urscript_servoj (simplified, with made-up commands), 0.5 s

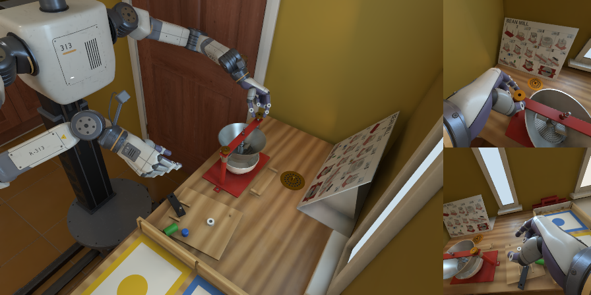R joints 56 50 -54 121 38 -60 104, 582 -97 1114, 26 72 -64, 94 -34 1, 25, tips 15 19 125, 15 74 125, 7 43 74, -10 40 66, -21 39 59. L joints 37 61 -35 107 40 -58 90, 630 331 1038, 40 -47 -79, -77 -64 0, 14, tips 15 -27 124, 16 -67 126, 7 -44 66, -10 -41 59, -21 -40 53. Torso joints 759. Base. Camera 960 -500 1686, -36 63 -69, 83 55 8
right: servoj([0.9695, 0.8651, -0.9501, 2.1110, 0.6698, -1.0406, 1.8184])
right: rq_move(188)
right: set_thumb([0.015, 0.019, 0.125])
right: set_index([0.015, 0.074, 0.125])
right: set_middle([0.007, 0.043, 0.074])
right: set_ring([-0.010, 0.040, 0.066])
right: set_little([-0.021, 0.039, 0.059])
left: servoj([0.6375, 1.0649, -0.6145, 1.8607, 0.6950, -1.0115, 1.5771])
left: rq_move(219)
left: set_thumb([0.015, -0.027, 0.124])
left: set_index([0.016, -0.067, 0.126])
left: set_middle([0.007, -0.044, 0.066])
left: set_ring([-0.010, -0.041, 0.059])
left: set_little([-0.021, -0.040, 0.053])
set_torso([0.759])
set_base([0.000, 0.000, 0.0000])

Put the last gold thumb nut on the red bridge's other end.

right: set_thumb([0.014, 0.019, 0.125])
left: servoj([0.6232, 1.0609, -0.6160, 1.8511, 0.6923, -0.9964, 1.5785])
left: rq_move(255)
left: set_thumb([0.015, -0.032, 0.123])
left: set_index([0.016, -0.062, 0.125])
set_base([0.000, 0.000, 0.0004])
